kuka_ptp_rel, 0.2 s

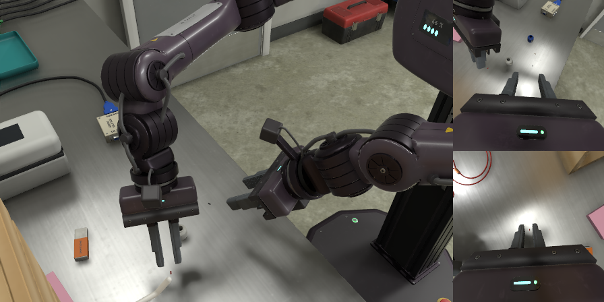R joints 77 12 -69 42 -73 -4 45, 671 -35 56, 15 40 -90, 93 -36 0, 16. L joints 106 32 -122 108 -19 -2 100, 521 -45 102, 31 -64 -70, -90 -43 0, 42. Torso joints 715. Camera 797 323 653, -39 -59 -70, -83 55 0

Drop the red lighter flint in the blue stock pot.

R: PTP_REL {A1 -0.58, A2 -0.67, A3 -0.43, A4 -1.26, A5 0.99, A6 0.13, A7 -0.84}
L: PTP_REL {A1 -0.01, A2 0.07, A3 -0.03, A4 0.01, A5 0.04, A6 0.03, A7 -0.05}
